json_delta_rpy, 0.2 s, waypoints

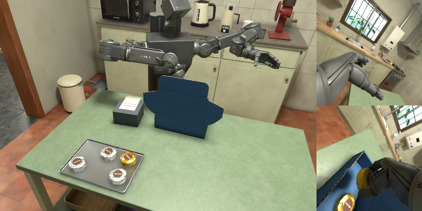R 527 0 113, 27 -15 -95, 47 88 0, 58, tips 13 4 105, 18 75 105, 3 75 105, -10 69 102, -23 71 92. L 497 368 273, 96 -18 -21, -21 -97 -10, 81, tips 13 10 103, 18 -89 104, 3 -89 105, -11 -90 102, -24 -88 86. Base. Camera 1372 -254 697, -81 12 -57, 14 99 2

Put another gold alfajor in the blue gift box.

{"right": {"position": {"x": 0.3, "y": 0.0, "z": -3.0}, "rotation": {"roll": 0.1, "pitch": -0.1, "yaw": 0.0}, "grip": 0.53, "thumb": {"thumb_x": 0.7, "thumb_y": 15.2, "thumb_z": -0.4}, "index": {"index_x": -0.9, "index_y": -9.2, "index_z": -0.1}, "middle": {"middle_x": 0.5, "middle_y": -5.1, "middle_z": -0.9}, "ring": {"ring_x": 0.0, "ring_y": -0.1, "ring_z": 0.0}}, "left": {"position": {"x": 0.1, "y": -0.1, "z": 0.0}, "rotation": {"roll": 0.1, "pitch": -0.1, "yaw": 0.0}}}
